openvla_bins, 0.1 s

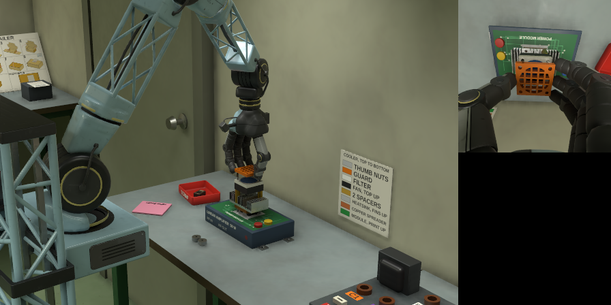R 58 42 2105, 1 95 32, -56 -26 78, 56, tips 0 -41 176, 30 38 178, 0 39 178, -30 38 178. Camera 896, 0 -95 -32

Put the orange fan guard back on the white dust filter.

128 131 129 128 128 128 68 128 128 128 128 128 128 128 128 128 128 128 128
